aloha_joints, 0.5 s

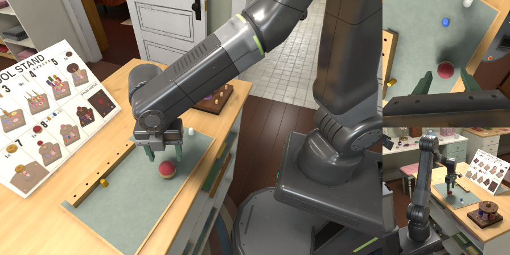R joints -37 33 89 0 59 104, 464 222 80, 0 0 -100, -92 -40 0, 64. Torso joints 417. Base. Camera 225 498 541, 34 -62 -71, -90 -42 -6
[-0.647, 0.573, 1.549, -0.004, 1.035, 1.807, 0.58, 0.417, 0.000, 0.000, 0.000]

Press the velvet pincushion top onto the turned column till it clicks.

[-0.663, 0.588, 1.547, 0.001, 1.020, 1.806, 0.58, 0.417, 0.000, 0.000, 0.000]
